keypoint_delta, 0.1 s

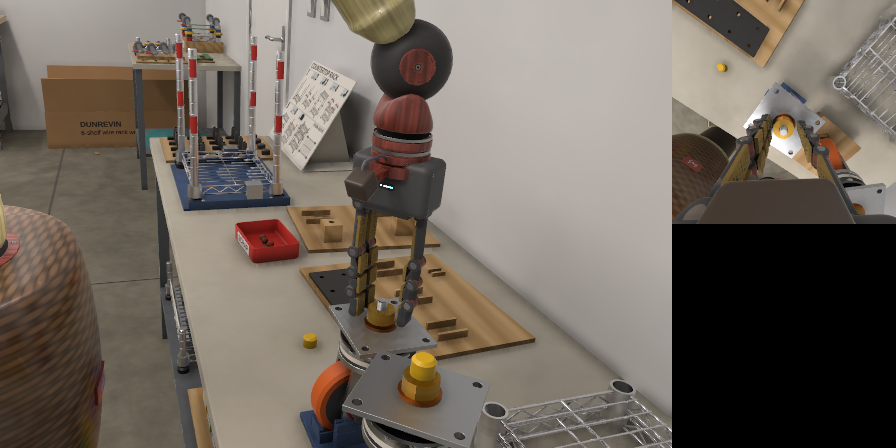R 81 353 637, 0 100 0, 86 0 -52, 42. Base. Camera 542, 3 38 93, 100 -7 0

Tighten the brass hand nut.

R500500501491499466509499531 B500500500
